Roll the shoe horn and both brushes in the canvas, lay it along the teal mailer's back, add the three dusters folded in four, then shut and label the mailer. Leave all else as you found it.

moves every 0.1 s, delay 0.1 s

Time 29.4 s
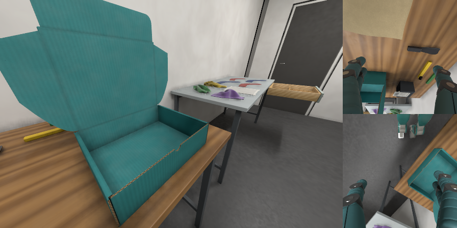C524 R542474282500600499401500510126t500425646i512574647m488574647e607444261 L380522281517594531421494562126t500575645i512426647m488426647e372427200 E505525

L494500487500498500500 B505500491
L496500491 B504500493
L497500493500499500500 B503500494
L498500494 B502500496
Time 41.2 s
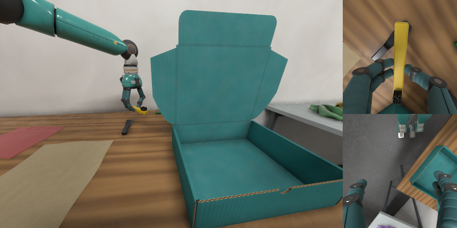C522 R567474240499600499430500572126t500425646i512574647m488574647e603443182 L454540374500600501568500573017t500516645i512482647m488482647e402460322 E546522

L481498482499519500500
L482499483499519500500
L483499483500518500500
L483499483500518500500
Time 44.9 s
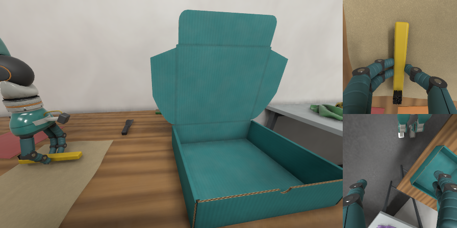C522 R567474240499600499430500572126t500425646i512574647m488574647e603443182 L408559316500600500514500401017t500516645i512482646m488482646e388431298 E546522

L499504501
L500503500
L500502500
L500502500
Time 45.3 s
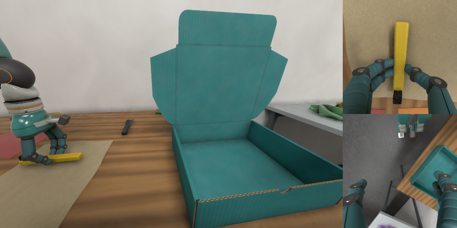C522 R567474240499600499430500572126t500425646i512574647m488574647e603443182 L408560317500600500514500401017t500516645i512482646m488482646e388432299 E546522

L500502500
L500502500
L500502500
L500502500
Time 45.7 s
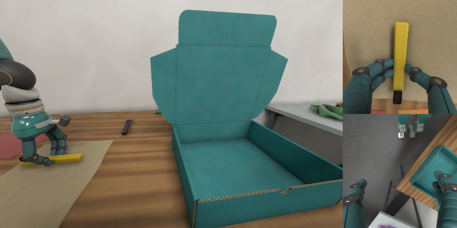C522 R567474240499600499430500572126t500425646i512574647m488574647e603443182 L408561317500600500514500401017t500516645i512482646m488482646e388433299 E546522

L500502500
L500502500
L500502500
L500503500
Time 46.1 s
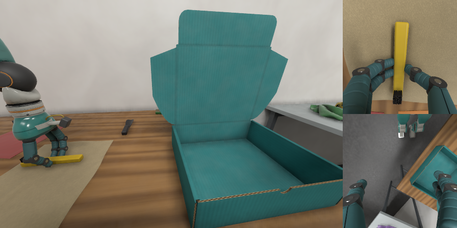C522 R567474240499600499430500572126t500425646i512574647m488574647e603443182 L408562317500600500514500401017t500516645i512482646m488482646e388434300 E546522

L500500500
hold
hold
hold
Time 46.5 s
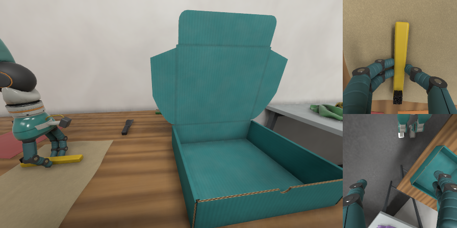C522 R567474241499600499430500572126t500425646i512574647m488574647e603443182 L408562317500600500514500401017t500517645i512483646m488483646e388434300 E546522

hold
hold
L500499500
hold
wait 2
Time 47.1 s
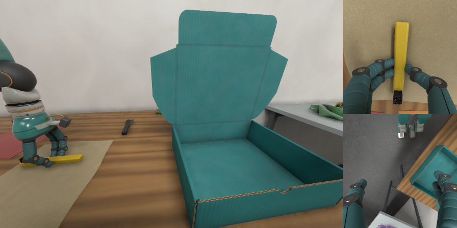C522 R567474240499600499430500572126t500425646i512574647m488574647e603443182 L408562316500600500514500401017t500517645i512483646m488483646e388433300 E546522

Lt500494498i500505499m500505499
Lt500499500i500501500m500501500
Lt500502500i500499500m500499500
Lt500503500i500497500m500497500
Lt500503499i500496499m500496499
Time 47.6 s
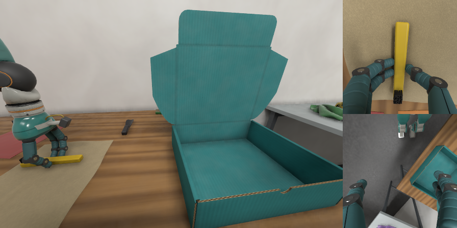C522 R567474240499600499430500572126t500425646i512574647m488574647e603443182 L408562316500600500514500401020t500519646i512481647m488481647e388433300 E546522

Lt500509500i500492500m500492500
Lt500511500i500491500m500491500
hold
Li500495500
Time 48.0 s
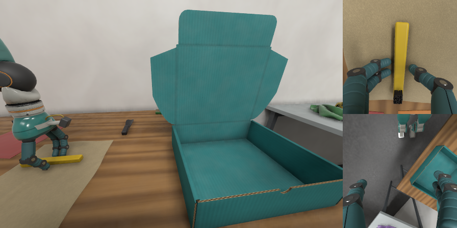C522 R567474240499600499430500572126t500425646i512574647m488574647e603443182 L408562317500600500514500401039t500529646i512473646m488473646e388433300 E546522

Lm500498500
hold
Lm500499500
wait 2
L500492501t500504500i500497500m500496500
L500483501
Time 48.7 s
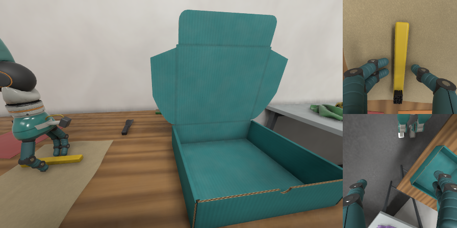C522 R567474240499600499430500572126t500425646i512574647m488574647e603443182 L408561317500600500514500401043t500531646i512470646m488470646e388432299 E546522

L501474502t500503500m500497500
L502469504
L505471506
L507478509
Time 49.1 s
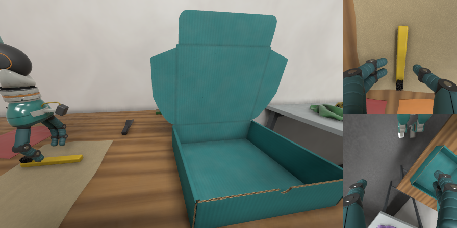C522 R567474240499600499430500572126t500425646i512574647m488574647e603443182 L409549318500600500514500401049t500534646i512468646m488467646e389423291 E546522

L511484515501501499500
L515489521502501498500
L520491526502500498500
L524493530502500498500
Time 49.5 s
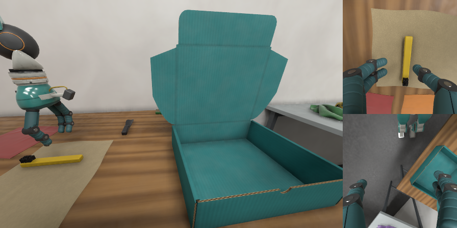C522 R567474240499600499430500572126t500425646i512574647m488574647e603443182 L414543325502600502513502401049t500534646i512468646m488467646e388424290 E546522

L528494535502501499500
L530495538502501499500
L532496538502500498500
L533496539502500498500
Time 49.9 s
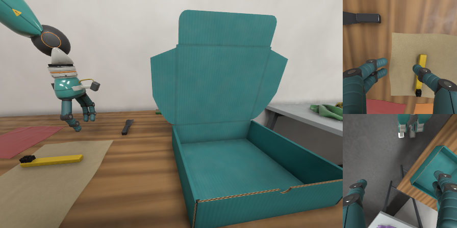C522 R567474240499600499430500572126t500425646i512574647m488574647e603443182 L425540339504600504512504401049t500534646i512468646m488467646e388429296 E546522

L532497538502501498500
L531499537502501498500
L529500534503500498500
L528500532503500499500
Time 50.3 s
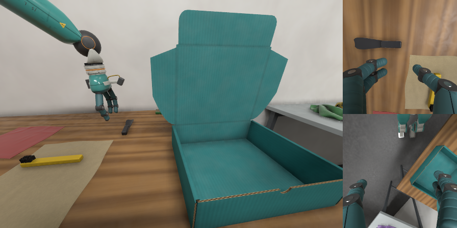C522 R567474240499600499430500572126t500425646i512574647m488574647e603443182 L440539356507600507511506401049t500534646i512468646m488467646e391441308 E546522

L527500532503500499500
L527502531503501499500
L527502531503501499500
Re500500500 L527503531502500499500e521523519
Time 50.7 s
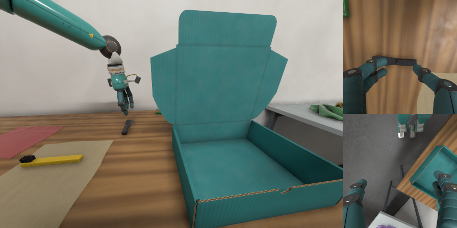C522 R567474240499600499430500572126t500425646i512574647m488574647e603443182 L453539372509599511511510401049t500534646i512468646m488467646e398456319 E546522

L527503531502500498500
L528504531503501498500
L527506531503501499500
L527506530503500499500
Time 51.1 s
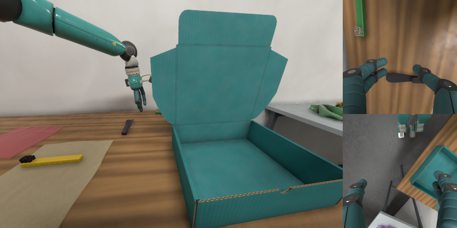C522 R567474240499600499430500572126t500425646i512574647m488574647e603443182 L465541386512598513511512401049t500534646i512468646m488467646e410466327 E546522

L525505527503500499500
L522505524503500499500
L516504518
L511504512
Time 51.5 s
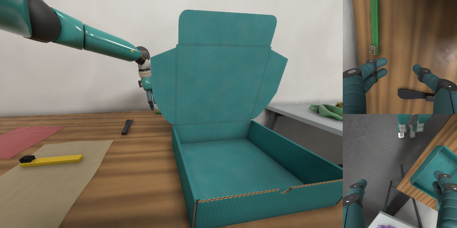C522 R567474240499600499430500572126t500425646i512574647m488574647e603443182 L476543397513598516511515402049t500534646i512468646m488467646e422473331 E546522

L505502506
hold
L500500500
L500500500
L499500500
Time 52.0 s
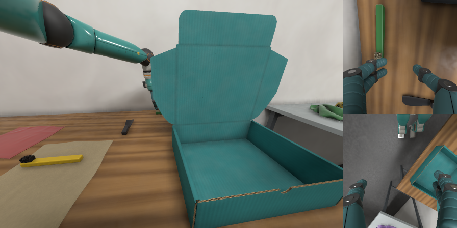C522 R567474240499600499430500572126t500425646i512574647m488574647e603443182 L478544400513598517511516402049t500534646i512468646m488467646e425474332 E546522

L497500500 B500500498
L493500499 B501500496
L489500498500499500500 B502500493
L484500497500498500500 B503501490
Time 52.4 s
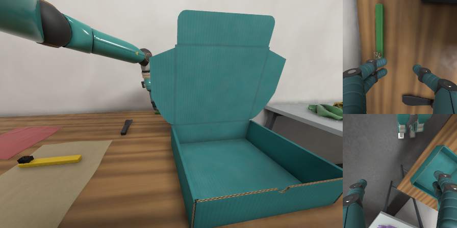C522 R567474240499600499430500572126t500425646i512574647m488574647e603443182 L476544400513598517511516402049t500534646i512468646m488467646e423474332 E546522

L481500496500497500500 B504501487
L477500496500497500500 B505501485
L475500495500496499500 B505501483
L472500493500496500500 B505501481
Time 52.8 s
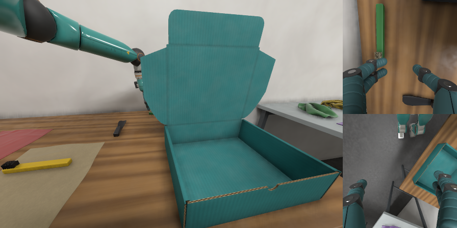C522 R566478242499600499431500573126t500425646i512574647m488574647e601447183 L467548401513598518515516402049t500534646i512468646m488467646e415474333 E546522

L469500492500496500500 B506501479
L468500492500496500500 B506501479
L467500491500496500500 B506501478
L467500490500495500500 B506501478
